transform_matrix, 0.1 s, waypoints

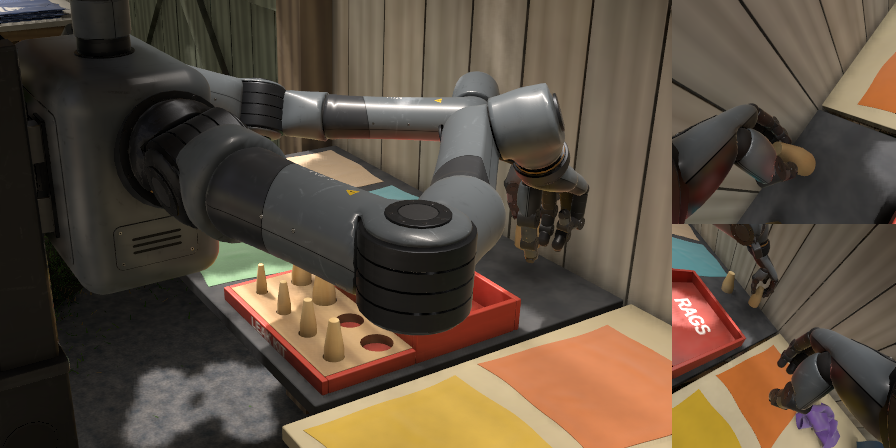R 518 -259 235, 0 0 -100, 94 35 0, 34, tips 17 21 124, 26 72 125, 6 72 125, -13 40 67. L 754 12 135, 1 2 -100, -93 37 0, 25, tips 17 -25 124, 25 -68 124, 6 -66 124, -14 -43 56. Base. Camera -249 -1027 722, 47 79 -40, 86 -51 0
right matrix: -0.346 0.938 0.000 0.518 0.938 0.346 0.003 -0.259 0.003 0.001 -1.000 0.235; gripper: 0.034; thumb: 0.017 0.021 0.124; index: 0.026 0.072 0.125; middle: 0.006 0.072 0.125; ring: -0.013 0.040 0.067
left matrix: -0.370 -0.929 0.007 0.754 -0.929 0.370 0.019 0.012 -0.020 0.000 -1.000 0.135; gripper: 0.025; thumb: 0.017 -0.025 0.124; index: 0.025 -0.068 0.124; middle: 0.006 -0.066 0.124; ring: -0.014 -0.043 0.056
base: 0.000 0.000 0.000

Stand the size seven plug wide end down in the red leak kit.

right matrix: -0.352 0.936 0.000 0.517 0.936 0.352 0.003 -0.260 0.003 0.001 -1.000 0.236; thumb: 0.016 0.020 0.124; ring: -0.013 0.041 0.066
left matrix: -0.447 -0.894 -0.001 0.660 -0.894 0.447 0.016 0.010 -0.013 0.008 -1.000 0.145; gripper: 0.010; thumb: 0.018 -0.036 0.122; index: 0.025 -0.062 0.123; middle: 0.006 -0.061 0.123; ring: -0.013 -0.042 0.056
